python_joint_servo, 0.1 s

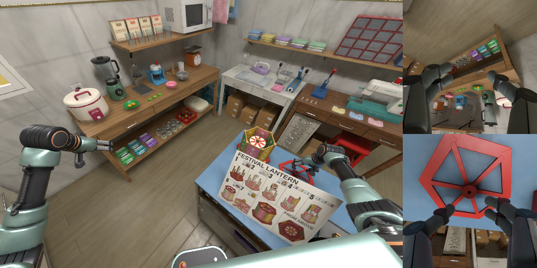R joints 12 48 55 48 -65 -83, 456 -653 71, 20 -10 -98, 55 84 3, 48, tips 0 -33 146, 12 32 146, -12 32 147. L joints 18 36 113 35 -97 -77, 563 368 316, 50 0 -87, 0 100 0, 56, tips 0 37 145, 12 -36 146, -12 -36 146. Torso joints 842. Base. Camera 133 -13 804, 68 -10 -73, -15 -99 0
right.servo_j([0.208, 0.837, 0.954, 0.836, -1.133, -1.443])
right.gripper.move(0.048)
right.move_thumb(0.000, -0.033, 0.146)
right.move_index(0.012, 0.032, 0.146)
right.move_middle(-0.012, 0.032, 0.147)
left.servo_j([0.316, 0.624, 1.967, 0.616, -1.686, -1.341])
left.gripper.move(0.056)
left.move_thumb(0.000, 0.037, 0.145)
left.move_index(0.012, -0.036, 0.146)
left.move_middle(-0.012, -0.036, 0.146)
torso.move(0.842)
base.move(0.000, 0.000, 0.000)

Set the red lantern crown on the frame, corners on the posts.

right.servo_j([0.224, 0.813, 0.914, 0.812, -1.105, -1.462])
right.move_middle(-0.012, 0.032, 0.146)
left.servo_j([0.315, 0.625, 1.969, 0.617, -1.686, -1.340])
